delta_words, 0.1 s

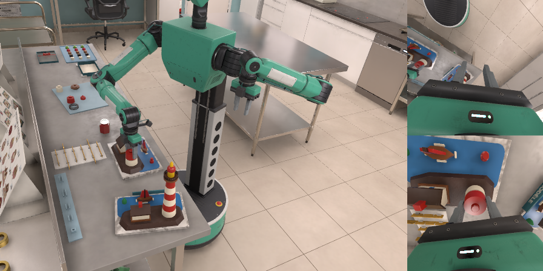R -245 994 1261, 1 100 -1, 67 -1 -74, 50. L 221 674 1197, -1 100 2, 78 2 -63, 40. Base. Camera 1085, 6 56 82, 100 -10 0

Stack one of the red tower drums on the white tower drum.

R right 1 down 5 tipaway 0 close 10 L right 0 tipaway 0 B500500500
